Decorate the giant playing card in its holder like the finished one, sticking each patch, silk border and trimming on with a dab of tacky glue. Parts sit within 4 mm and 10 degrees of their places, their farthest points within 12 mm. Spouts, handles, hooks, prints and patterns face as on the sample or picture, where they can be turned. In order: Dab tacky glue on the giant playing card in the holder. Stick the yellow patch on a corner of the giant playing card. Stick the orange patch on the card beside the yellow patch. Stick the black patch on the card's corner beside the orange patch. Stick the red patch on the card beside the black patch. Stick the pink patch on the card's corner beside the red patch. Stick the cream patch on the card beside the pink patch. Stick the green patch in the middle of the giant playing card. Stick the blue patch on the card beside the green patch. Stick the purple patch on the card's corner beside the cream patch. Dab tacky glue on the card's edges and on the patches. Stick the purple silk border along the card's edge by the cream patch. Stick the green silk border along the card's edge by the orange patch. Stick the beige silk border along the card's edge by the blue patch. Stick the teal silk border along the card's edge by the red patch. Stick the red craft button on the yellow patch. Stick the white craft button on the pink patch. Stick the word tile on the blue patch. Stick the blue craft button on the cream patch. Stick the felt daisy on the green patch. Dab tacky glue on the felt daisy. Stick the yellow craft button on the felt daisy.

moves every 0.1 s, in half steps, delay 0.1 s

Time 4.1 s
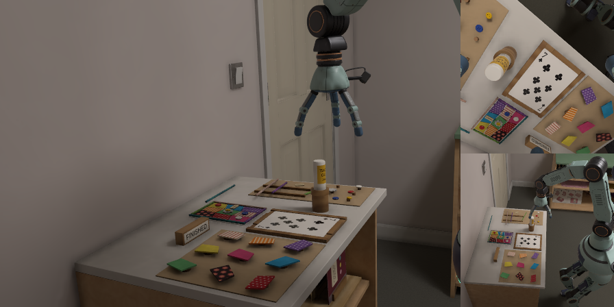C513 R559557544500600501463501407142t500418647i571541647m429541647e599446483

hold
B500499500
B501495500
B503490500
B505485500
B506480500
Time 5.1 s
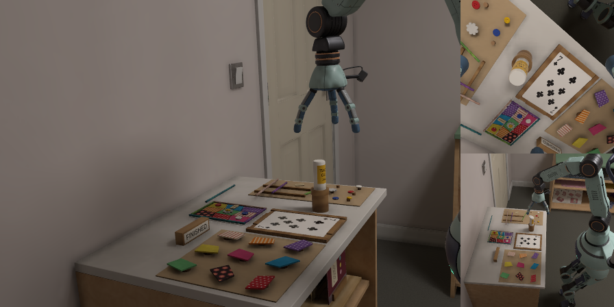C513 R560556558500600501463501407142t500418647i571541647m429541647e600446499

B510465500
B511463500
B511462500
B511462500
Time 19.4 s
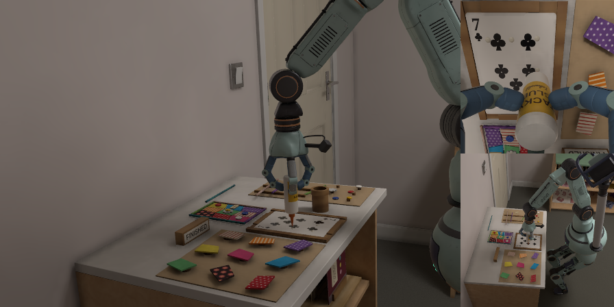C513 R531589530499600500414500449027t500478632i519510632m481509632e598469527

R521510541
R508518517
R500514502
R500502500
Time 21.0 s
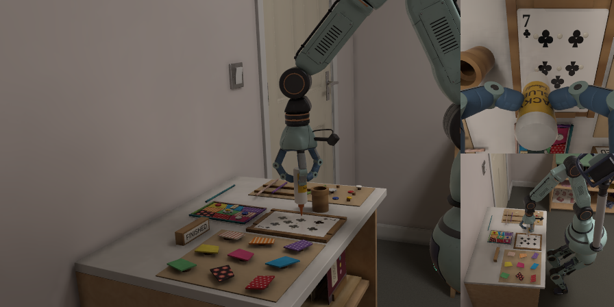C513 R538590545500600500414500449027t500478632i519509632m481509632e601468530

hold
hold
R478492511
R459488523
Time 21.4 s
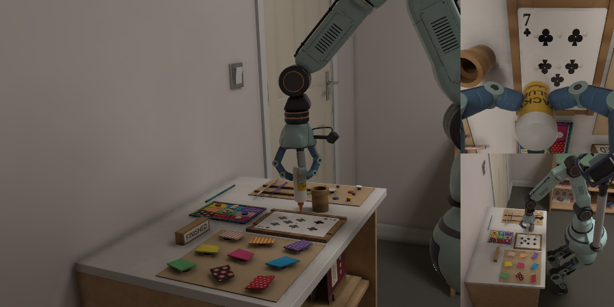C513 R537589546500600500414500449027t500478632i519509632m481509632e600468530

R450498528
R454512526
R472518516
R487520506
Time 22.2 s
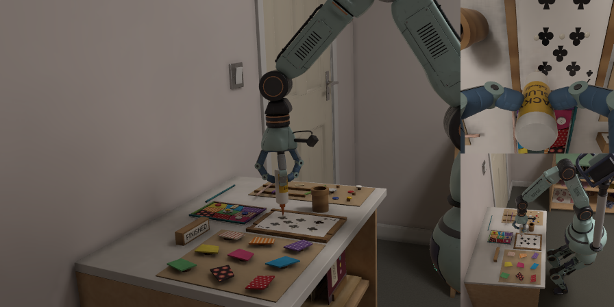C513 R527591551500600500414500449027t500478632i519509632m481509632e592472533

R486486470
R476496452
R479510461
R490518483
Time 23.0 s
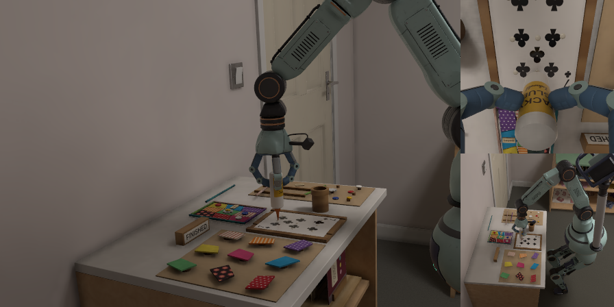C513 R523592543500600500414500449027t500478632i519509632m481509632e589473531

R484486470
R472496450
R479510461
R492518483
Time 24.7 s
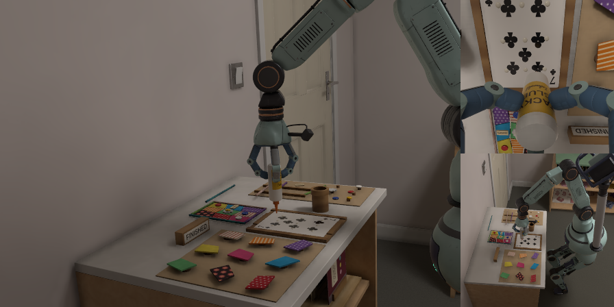C513 R526583541499600500414500449027t500478631i519509632m481509632e598469529

R592460570
R586462566
R575470558
R564492551
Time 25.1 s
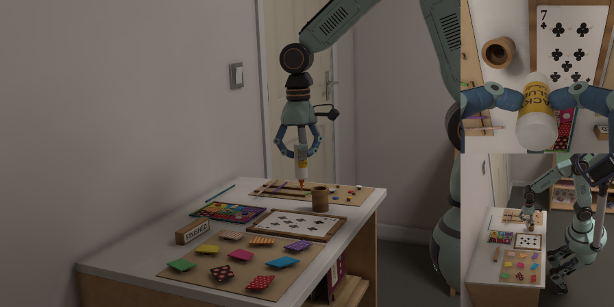C513 R544575556499600500414499449027t500478631i519509632m481509632e614464527

R553514543
R531538526
R511554509
R500556502
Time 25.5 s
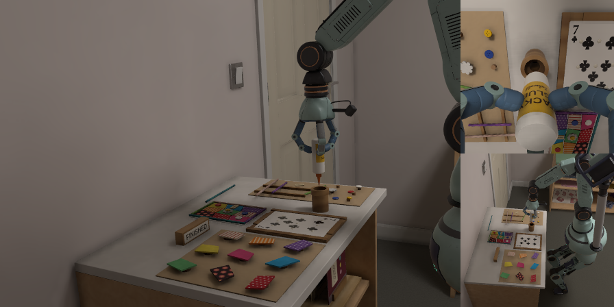C513 R553580563500600500414500449027t500478631i519509632m481509632e613464528

R498548500
R500538500
R500528500
R500516500
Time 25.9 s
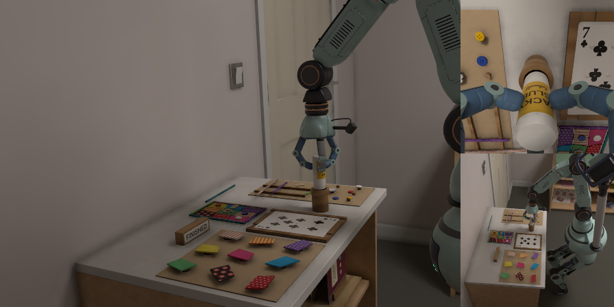C513 R553589563500600500414500449027t500478631i519509632m481509632e607466531

hold
hold
hold
R500500500t500502499i498498499m503498499
Rt500500501i499500500m501500500
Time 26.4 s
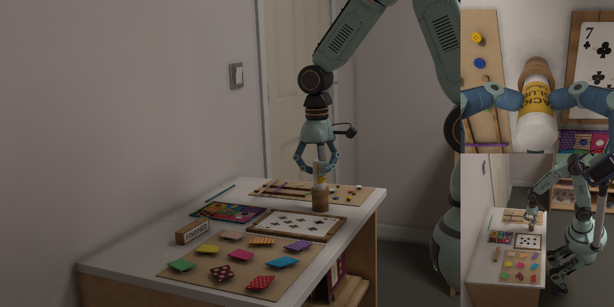C513 R553591563500600500414500449027t500478631i519509632m481509632e607466532

Rt500498500i502501500m498501500
Rt500496500i504502500m496502500
Rt500491501i507505500m492505500
Rt500493500m493505500
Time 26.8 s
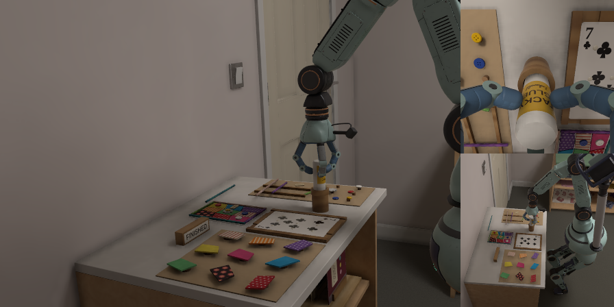C513 R553591563500600500414500449033t500474632i522511632m478510632e607466532

Rt500496500m496504500
hold
hold
Ri500501500
hold
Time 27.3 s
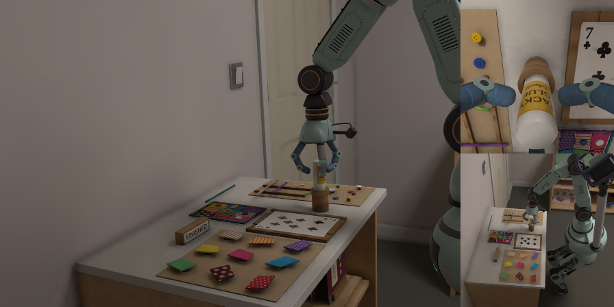C513 R553591563500600500414500449046t500469632i527515633m473515632e607466532

hold
R500476500m499501500
R500450498
R499426496
R487422488500498500500
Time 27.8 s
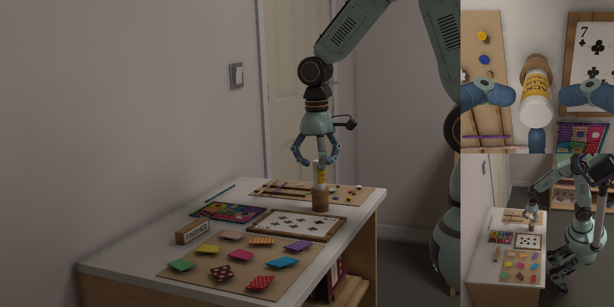C513 R553584563500600501414500449046t500469632i527516633m472516632e610465530

R456452466
R425494442500496498500
R407522427
R403536423498496500500
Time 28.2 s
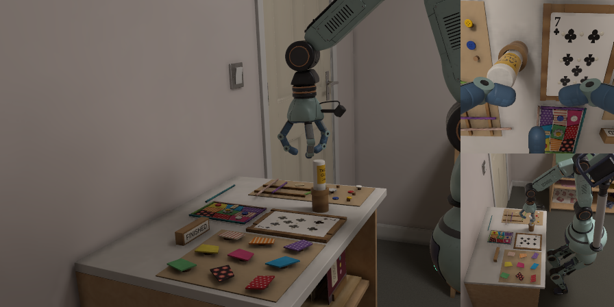C513 R539577552501600501415501447046t500469632i527516633m472516632e608465529

R403540421498496502500
R403540423498496502500
R401542421500496502500
R403542421500496502500
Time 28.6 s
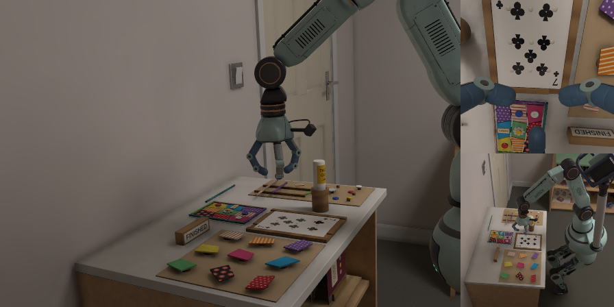C513 R519585535501600501417501444046t500469632i527516633m472516632e590473528

R401540421498496502500
R401542423498496502500
R399542422500496502500
R401542421500496502500
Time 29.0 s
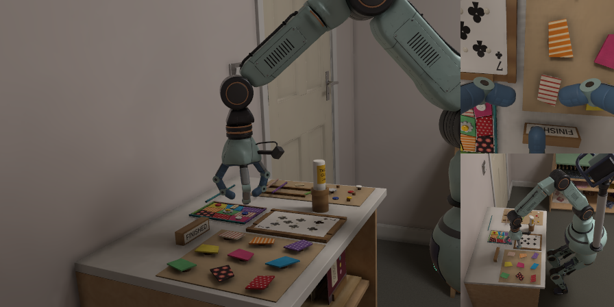C513 R498594518501600501419501442046t500469632i527516633m472516632e571485523

R409540426497496504500
R420542437497496504500
R447544459
R473544478
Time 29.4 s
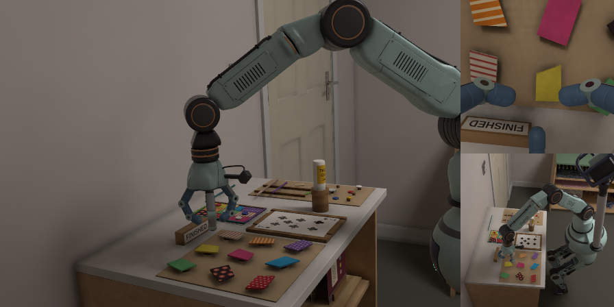C513 R481603504500600501420501440046t500469632i527516633m472516632e558499516

R491528493500500502500
hold
hold
hold
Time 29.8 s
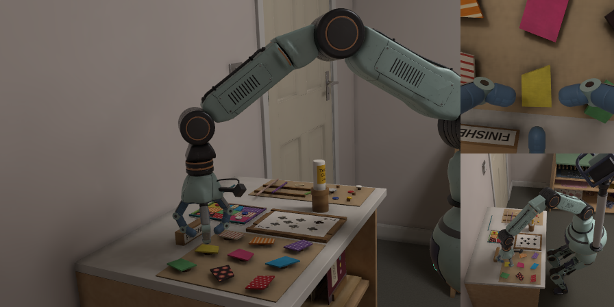C513 R480606503500600501420500440046t500469632i527516633m472516632e556502515

R498518502500498500500
R496534503
R496538501
R498530500
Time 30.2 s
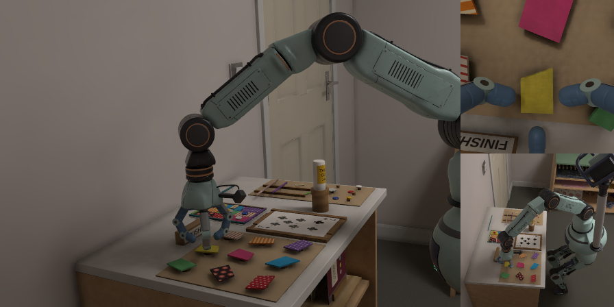C513 R480612504500600500421500439046t500469632i527516633m472516632e554505515

R500516500
hold
hold
R500500500t500504500i496497500m504498500
hold
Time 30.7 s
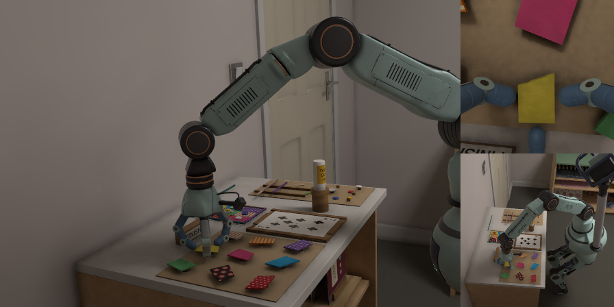C513 R480614504500600500421500439045t500470632i526515633m473516632e554506515

Ri496497500m504498500
Rt500505500i496498500m504498500
Ri496498500m504498500
Rt500499500i500501500m504498500
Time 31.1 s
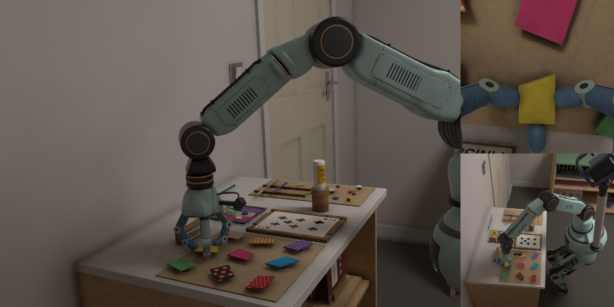C513 R480614504500600500421500439036t500474632i523513633m477513632e554506515

Rt500498500m504498500
Rt500501499i497497498m502499499
Ri496497498
Rt500503499m501499498
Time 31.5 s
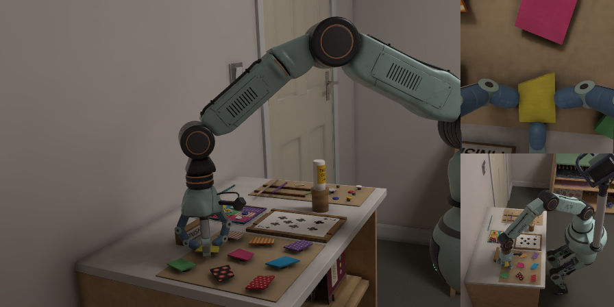C513 R480614504500600500421500439034t500473632i522513632m480512632e554506515

hold
hold
R500488500m501499500
R502472502
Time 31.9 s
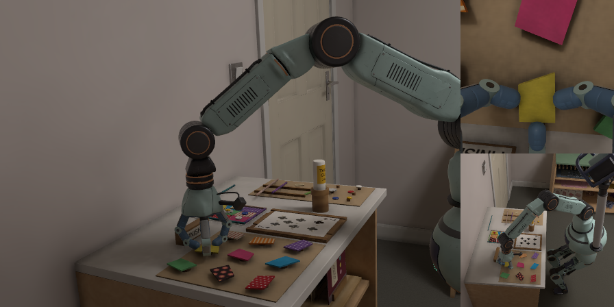C513 R480614504500600500421500439033t500474632i521513632m480511631e554506515

R511448511
R525436525
R548450551500502500500
R569476574500504498500
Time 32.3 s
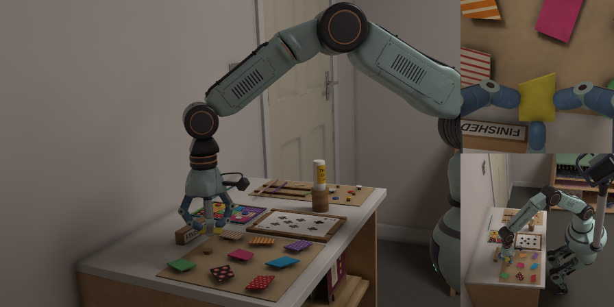C513 R483602508499600500421500439033t500474632i521513632m480511632e558499517

R580492585500504498500
R583498588500504500500
R584500586500504500500
R583502588500504498500
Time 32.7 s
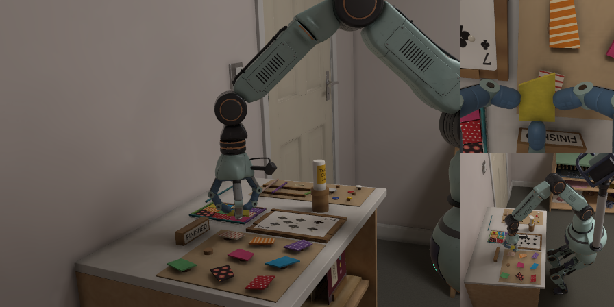C513 R503601528499600500419499442033t500474632i521513632m480511632e573484527

R583502588500506498500
R580504585
R576520581502504498500
R566540569502504498500
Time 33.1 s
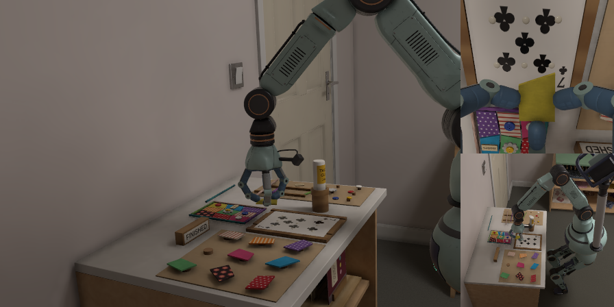C513 R518602545499600500417499444033t500474632i521513632m480511632e580479532

R541550542
R516550516
R501538504
R500524500i498497500m502499499
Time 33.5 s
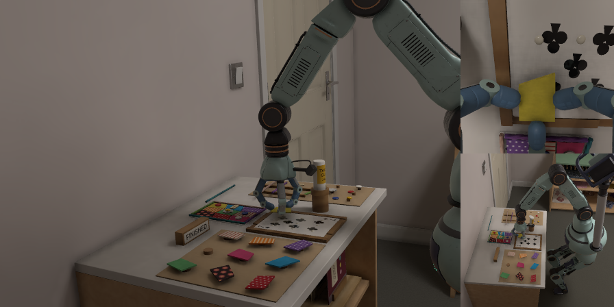C513 R526612552500600500416500446033t500474632i521513632m480511632e578481537

R500512500
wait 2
Ri498498499m501500499
Rt500501500i499499500
Rt500499500i501501500m499501500
Rt500496500i503502500m497502500
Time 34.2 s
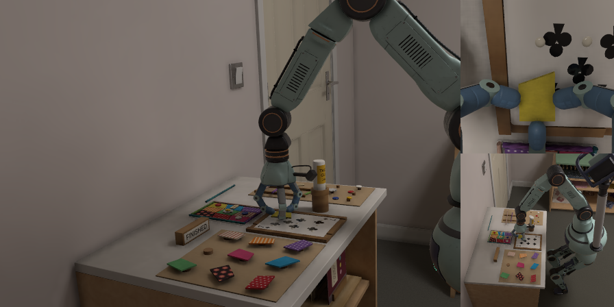C513 R526614552500600501416500446033t500473632i521513633m480511631e577482537

Rt500494500i505503500m495503500
Rt500494501i507503500m494503501
Rt500495501i506503500m495503501
Rt500496502i505502500
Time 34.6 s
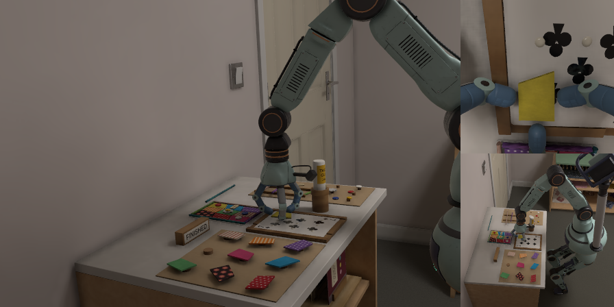C513 R526614552500600501416500446045t500469632i527516633m475514632e577482537

Ri501500500
Rt500497502i499499500m498501501
hold
R500502500
hold
R500500500
R500488500
R498470498
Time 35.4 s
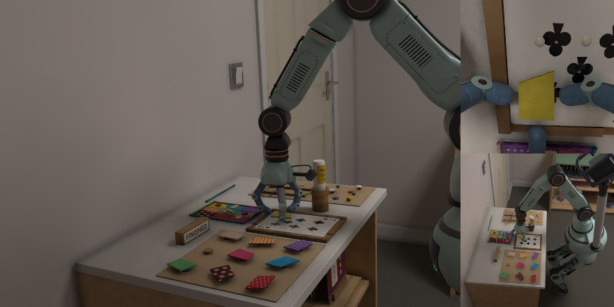C513 R526613552500600501416501446049t500466634i528516633m473516633e578482537

R494446483500498500500t500502499
R485434460500494500500t500503499
R471452426500488500500
R461480400498484500500
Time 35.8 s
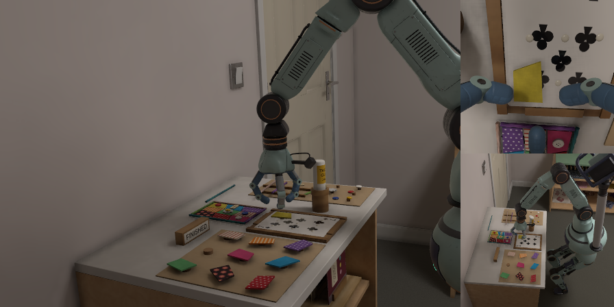C513 R523602546500600501418500443048t500467633i528516633m472516633e583477532

R456496387498482500500
R455500385500480500500
R458502390500482500500
R464508403498486500500
